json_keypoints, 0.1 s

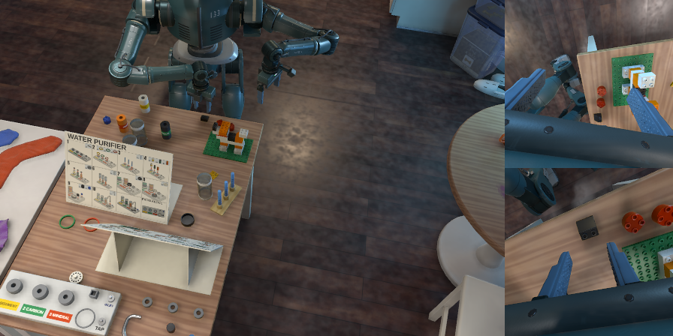R 294 4 89, 1 0 -100, 37 93 0, 48. L 347 277 242, 0 0 -100, 83 -56 0, 110. Base. Camera 1680 146 1567, -58 4 -81, 1 100 4
{"right": {"points": [292.9, 3.3, 208.9, 281.1, -27.9, 88.7, 306.4, 34.9, 89.0]}, "left": {"points": [347.5, 277.0, 362.2, 400.8, 240.6, 241.9, 293.5, 314.1, 242.5]}, "base": [0.0, 0.0, 0.000]}

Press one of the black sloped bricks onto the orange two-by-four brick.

{"right": {"points": [276.5, 10.2, 182.9, 268.9, -22.2, 62.7, 285.8, 43.3, 63.0]}, "left": {"points": [347.6, 277.0, 362.1, 400.9, 240.6, 241.8, 293.6, 314.1, 242.4]}, "base": [0.0, -0.2, 0.000]}
